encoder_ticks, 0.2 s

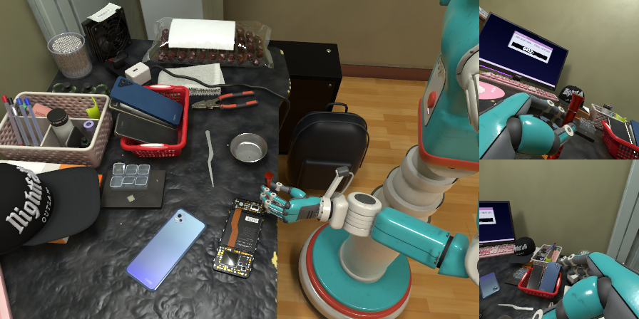R joints 84 44 -37 90 -89 71 -128, 422 -95 344, -5 79 -61, 99 10 5, 63, tips 10 -8 81, 14 69 82, 3 70 83, -8 70 80, -19 69 68. L joints -23 42 -8 115 93 37 15, 332 235 94, 90 -44 -10, -44 -85 -27, 6, tips 13 -26 81, 13 -43 84, 2 -41 84, -8 -38 80, -14 -26 40. Torso joints 299. Camera 300 585 632, 15 -59 -80, -96 -27 2
3000,2551,1622,3076,1036,2859,588,63,10,-8,81,14,69,82,3,70,83,-8,70,80,-19,69,68,1790,2522,1956,3353,3110,2470,2216,6,13,-26,81,13,-43,84,2,-41,84,-8,-38,80,-14,-26,40,299

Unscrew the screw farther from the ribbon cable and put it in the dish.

3004,2550,1622,3074,1036,2862,589,63,10,-8,81,14,69,82,3,70,83,-8,70,80,-19,69,68,1818,2443,1935,3379,3182,2544,2058,0,11,-39,75,13,-32,81,3,-35,81,-8,-38,80,-14,-26,40,298
